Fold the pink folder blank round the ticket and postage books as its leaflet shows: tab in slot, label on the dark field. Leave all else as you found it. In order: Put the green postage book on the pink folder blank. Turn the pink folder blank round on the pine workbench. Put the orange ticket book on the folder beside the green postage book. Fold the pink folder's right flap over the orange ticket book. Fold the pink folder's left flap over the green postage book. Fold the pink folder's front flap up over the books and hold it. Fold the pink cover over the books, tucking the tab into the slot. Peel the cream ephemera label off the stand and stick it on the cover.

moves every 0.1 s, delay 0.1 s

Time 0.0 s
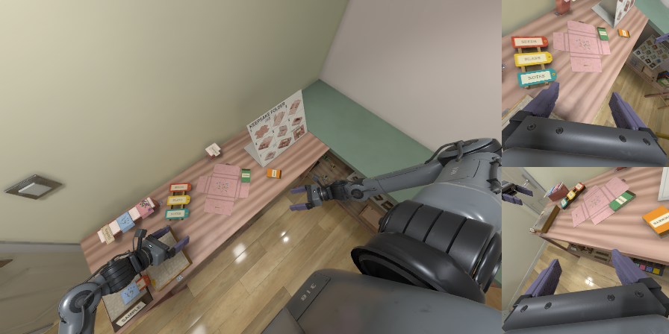C565 R549699301415552495521542588094e635590295 L427681261539573556590481462094e417629151

hold
B503498500
B512494500
B523489500
B534483500
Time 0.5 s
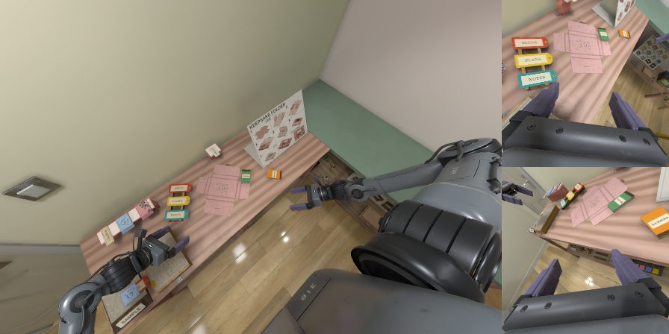C564 R548699305415552495520542588094e635590298 L427681265539573556591481462094e417629154

B543479500
B550475500
B555473500
B556473500
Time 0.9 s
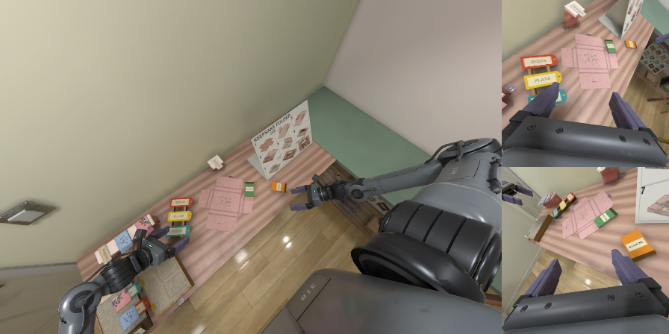C564 R547701310415552495520542589094e634591301 L426682270538573556591481462094e417630156

B555473500
B551475500
B545478500
B537482500
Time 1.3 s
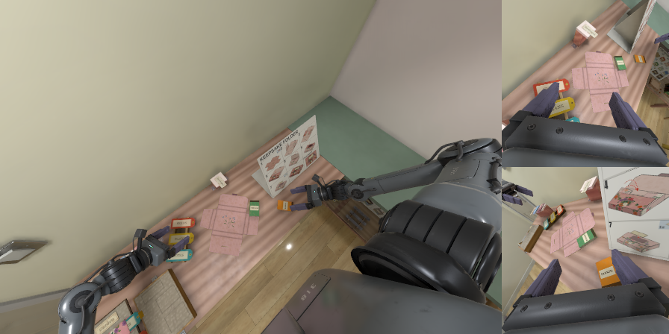C564 R545702311415552496521542588094e632593302 L424684272539573556590481462094e414632159

B527487501
B515492500
hold
hold
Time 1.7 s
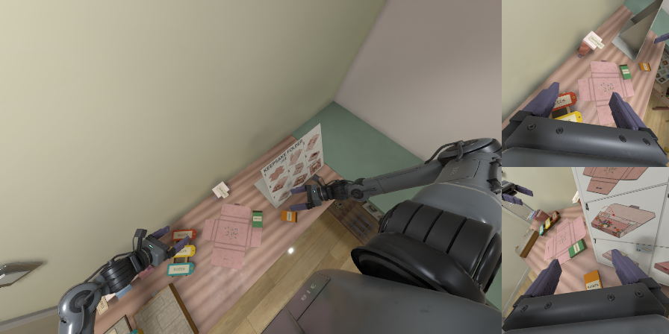C564 R548698304415552494519542589094e634589299 L427680263538573556591481463094e418628152

hold
hold
hold
hold
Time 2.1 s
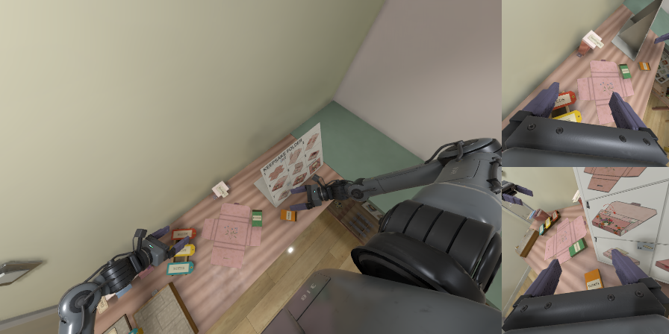C564 R548698304415552494520542589094e634589299 L427680262538573556591481463094e418628152

R497503497502498497460 L507503502500499500486
R493506494505496494460 L514506504500498501500
R489508491508494491460 L523510506500497502500
R485511487510492489500 L529513508500496502500
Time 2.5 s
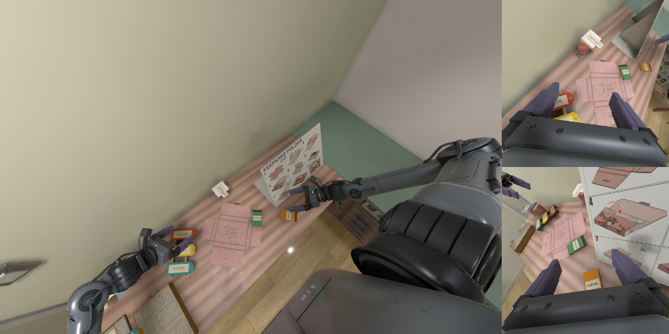C564 R546700302418558494518536592094e634589299 L431682264536574557592482465090e420629152

R481514484513490485460 L537517510499495503500
R479516482515488483460 L544520511499494503500
R482514483514489484460 L547521512500494503500
R485512487511491486460 L547521512500494503500e534521503
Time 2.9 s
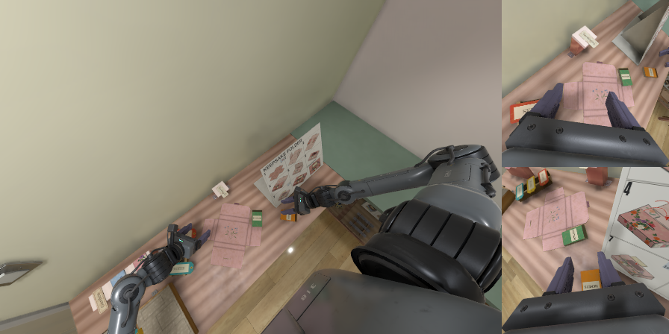C564 R538705295432573495510516598045e633595298 L446689268530576558595485471080e428636152

R489509491508493489469 L546521512499493504500e537520503
R492506494506495493500 L547521512499493504500e536517504
R496503496503498496500 L547521512500494503500e533514505
R499501498501500499500 L546521512500494503500e528512508
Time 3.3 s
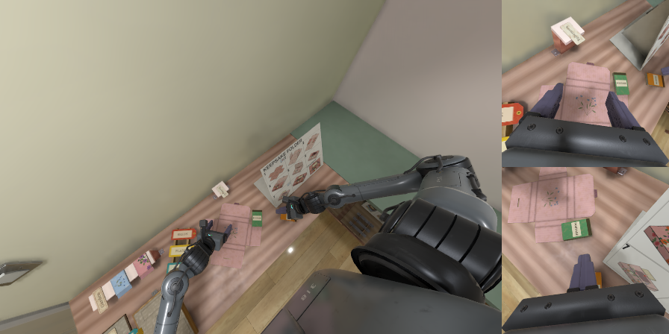C564 R533710291445584499500500600000e630603296 L469699274519578560598490482080e443644154

L546520512499494504500e514508517
L547520512499494504500e502504527
L545520512500493503500e498502536
L544520511500493503500e502502542
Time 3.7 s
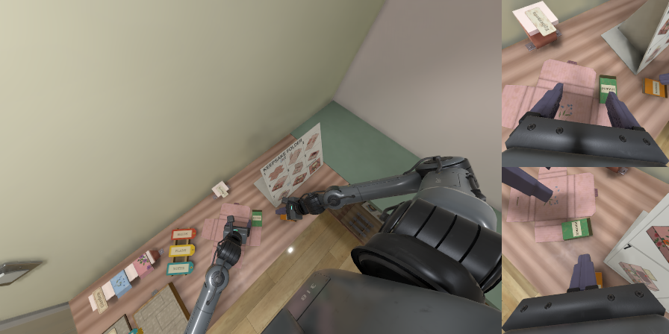C564 R533710290445584500500500600000e630603295 L490708280510579560599495491080e450648162

L539518510500495503500e509502539
L532514509500496503500e512501533
L524511506500497502500e513501524
L517507504500498501500e512501515
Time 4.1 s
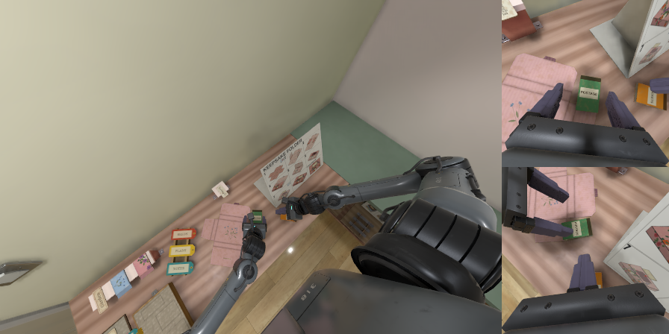C564 R533710290445584500500500600000e630603295 L506716284501580561600499498080e453649179

L509504502
L502501501500499500500
hold
hold
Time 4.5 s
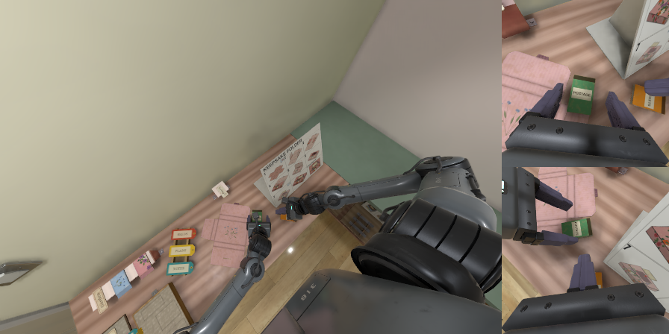C564 R533710290445584500500500600000e630603295 L509717285500580561600500501080e457649183

L500509502
L499517505500501500500
L499517505
L498514505500501500468
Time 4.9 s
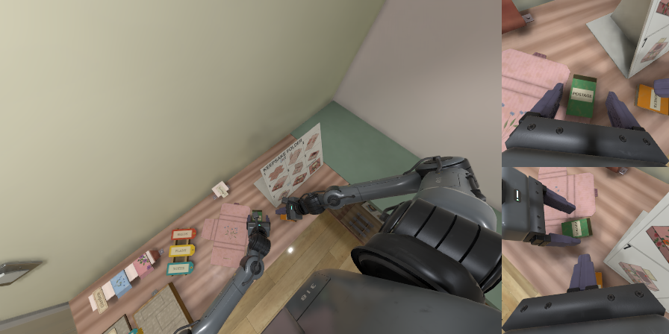C564 R533710290445584500500500600000e630603295 L509721286500580560600500500080e458649184

L499513504
L499511503
L500506502
hold
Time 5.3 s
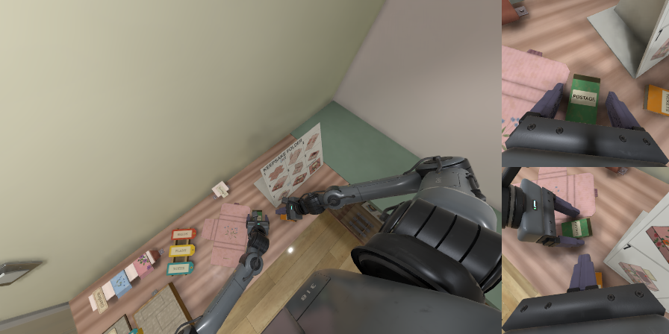C564 R533710290445584500500500600000e630603295 L508727288500580560600500499075e460649187

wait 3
L500500500500500500495
hold
hold
L500491500
L498481499
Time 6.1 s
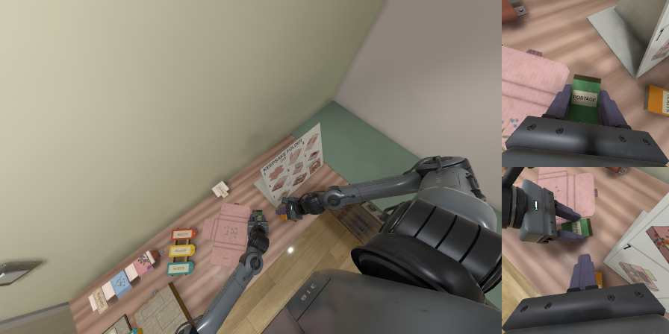C564 R533710290445584500500500600000e630603295 L508727288501580560600500499052e460649187

L490473496500501500500
L480472493500502500500e477498482
L467482489500503500500e473496476
L457494485500503500500e470493473
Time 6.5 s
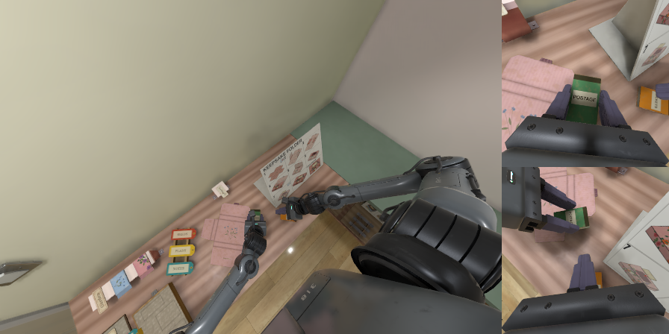C564 R533710290445584500500500600000e630603295 L504717287501580561600500498052e453648182

L452500483500503500500e469491472
L452501483500503500500
L453501483500504500500
L454502484500504500500
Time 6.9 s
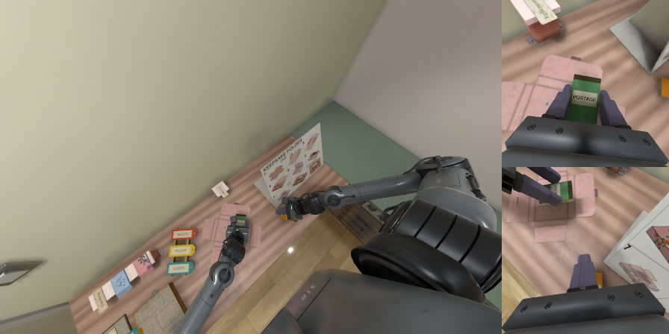C564 R533710290445584500500500600000e630603295 L487715280504580560600500493052e440645170

L459510486500503500500
L468517489500502500500
L482519493
L492518497
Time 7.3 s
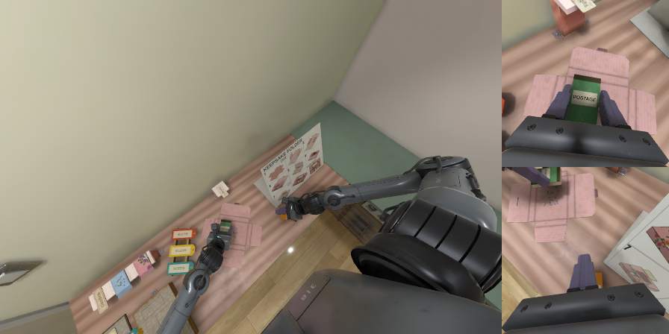C564 R533710290445584500500500600000e630603295 L468718273507580560599500488052e430639163

L498516499
L500513500500500500512
L501507500
L501502500
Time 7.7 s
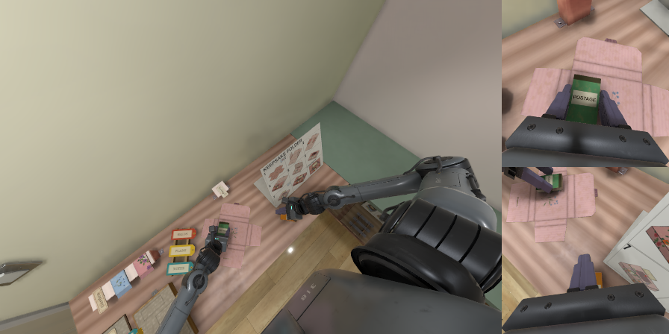C564 R533710290445584500500500600000e630603295 L464726272507580560599500488052e431640164

hold
hold
hold
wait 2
R487504500 L499490499499500500500e499499495
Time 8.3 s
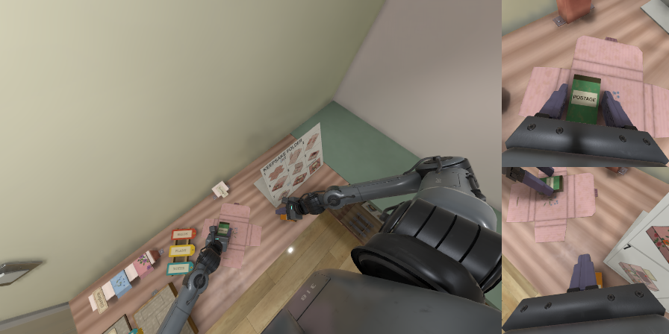C564 R533710290445584500500500600000e630603295 L465727272507580560599500488064e432640164

R472509500 L498481495499499500460
R459512499 L494484482498497500460
R455514500 L491494468497495500460
R453515500 L491502463497494500500
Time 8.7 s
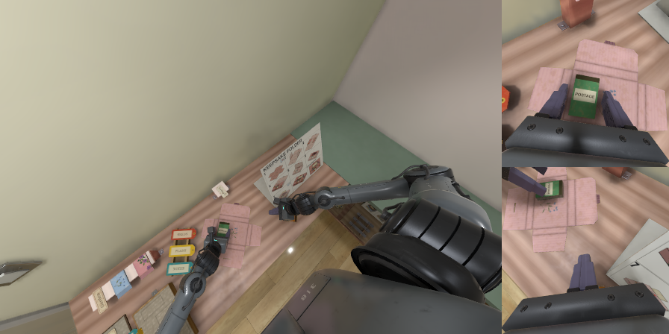C564 R522713290445584500500500600000e625614292 L464721268506581559600500490064e430638160

R452515500 L491506465497494500460
R453514501 L493507471497496500462
R455514500 L494506478498497501500
R462512500 L497503488
